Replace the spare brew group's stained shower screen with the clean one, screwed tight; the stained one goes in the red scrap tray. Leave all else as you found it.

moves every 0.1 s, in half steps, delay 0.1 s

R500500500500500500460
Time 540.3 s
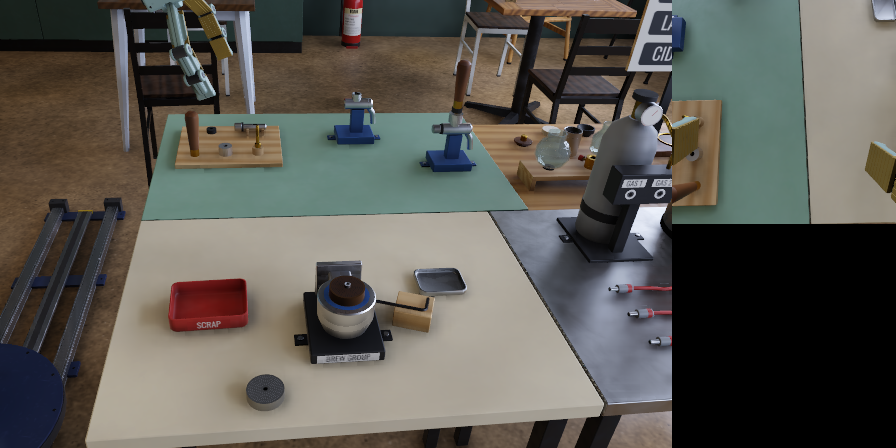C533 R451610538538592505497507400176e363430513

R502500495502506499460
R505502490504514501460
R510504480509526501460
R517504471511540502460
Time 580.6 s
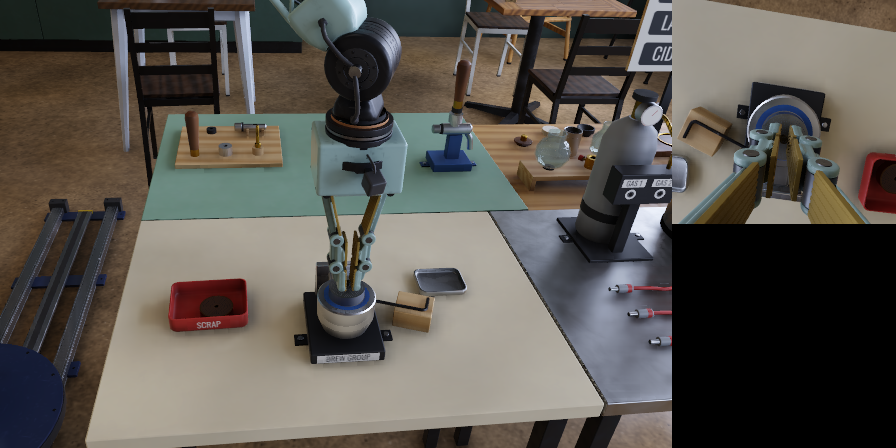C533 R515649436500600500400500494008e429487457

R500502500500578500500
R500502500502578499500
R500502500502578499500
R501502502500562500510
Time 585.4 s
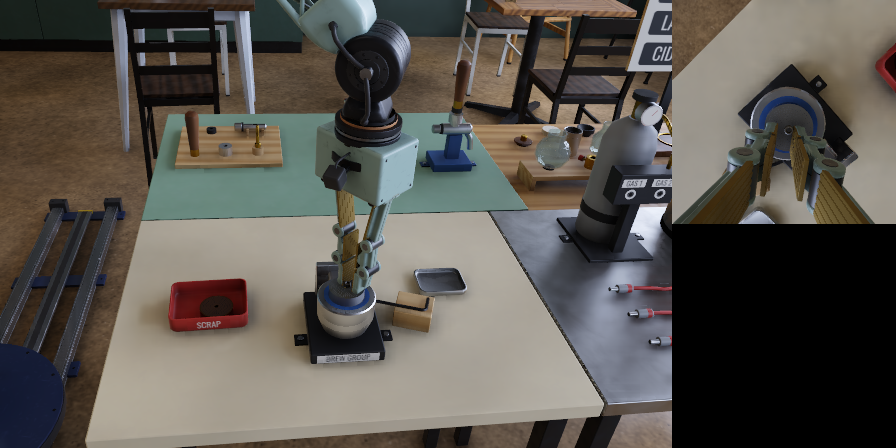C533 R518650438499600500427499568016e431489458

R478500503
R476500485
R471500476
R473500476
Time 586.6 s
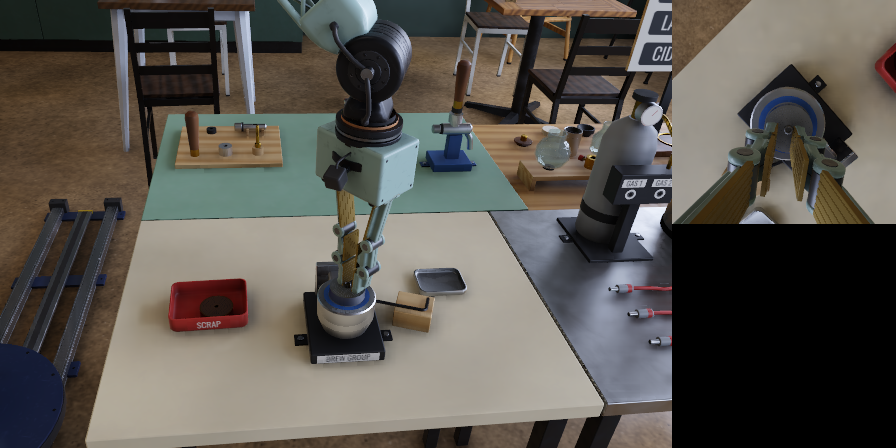C533 R518650438499600500427499568016e431489458

R478498503
R476500485
R471500476
R473500476
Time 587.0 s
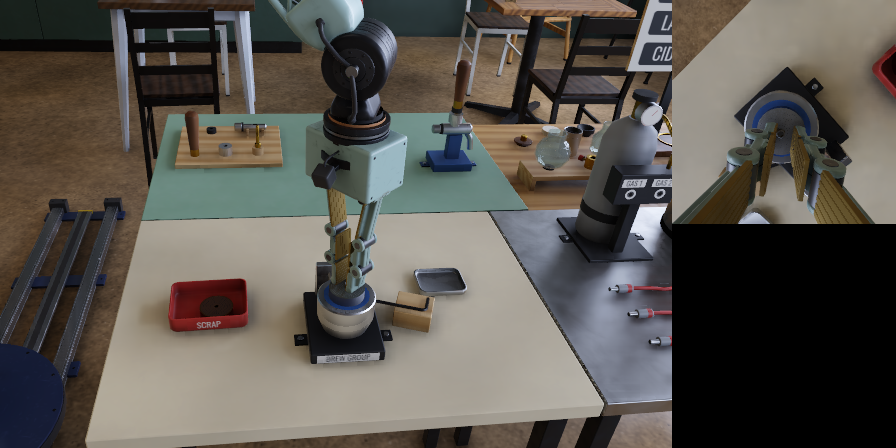C533 R515650437501600500427501568018e429486459

R486500473
R507502478
R525502498
R526500514
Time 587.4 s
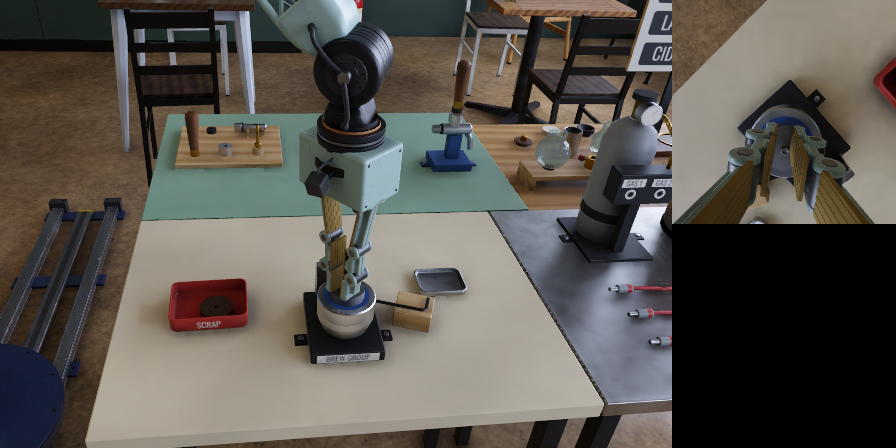C533 R514650433500600501427500568017e428486455

R529500522
R527502522
R510502524
R491502518
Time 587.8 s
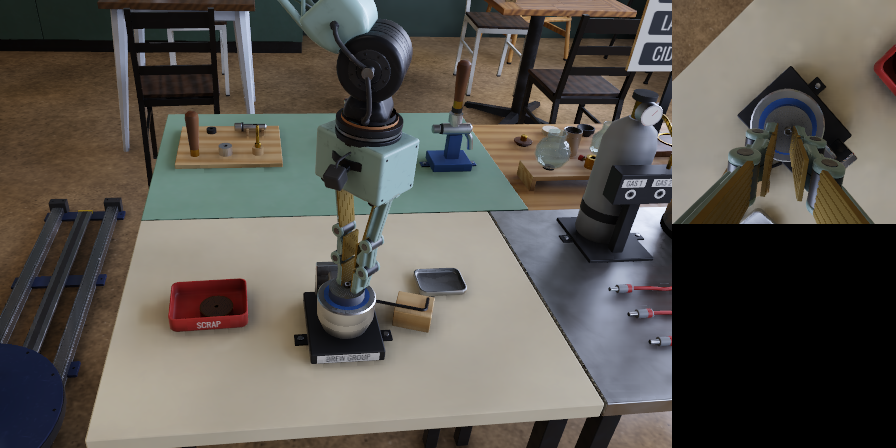C533 R518650438498600500427499568016e431489458

R470500493
R462500471
R470500468
R488500479
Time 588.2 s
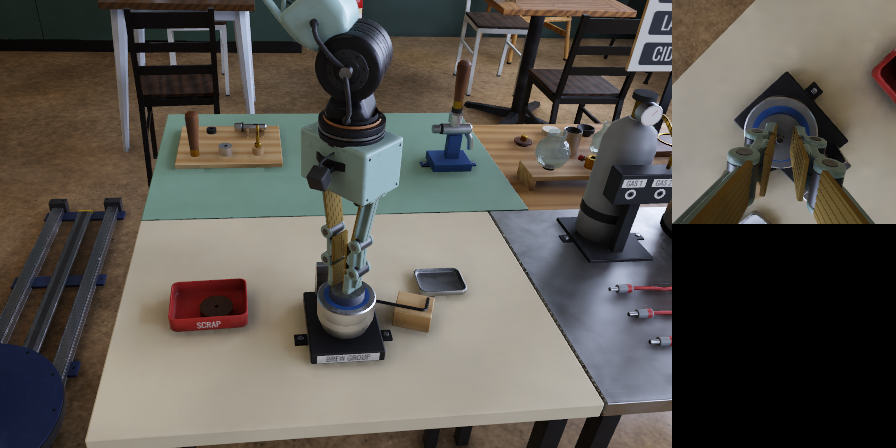C533 R513650435503600500427502568017e428485458

R503502490
hold
hold
hold
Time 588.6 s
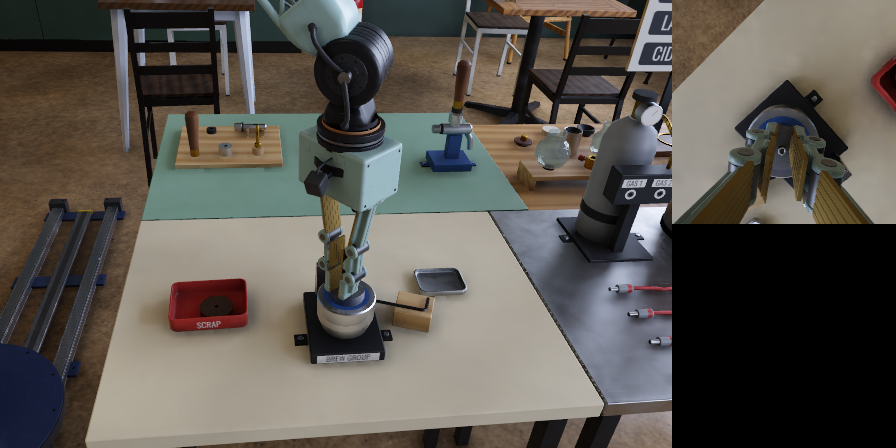C533 R513650433500600500427500568016e428486455

R500492500
R503484501500502500540
R513478506500510500540
R525480512500518500540
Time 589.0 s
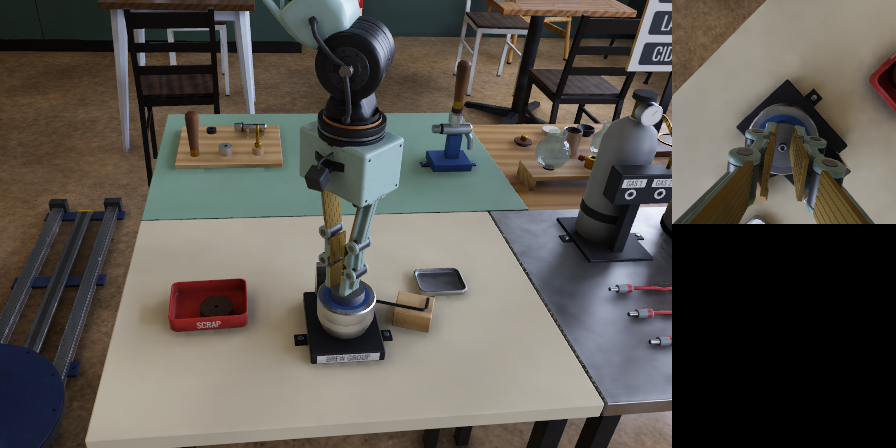C533 R513647434500600500428500570022e427485456

R545484520500532500540
R562492527499546498533
R574512531499556498500
R578528535499564498500
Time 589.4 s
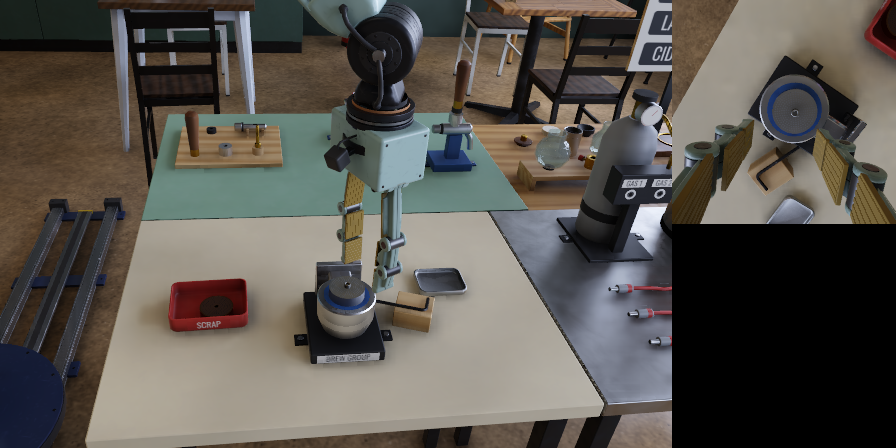C533 R524645439501600500451500587076e430488459

R578548535500568500500
R570558531500566500500
R562560527501560497500
R550552523501552496500
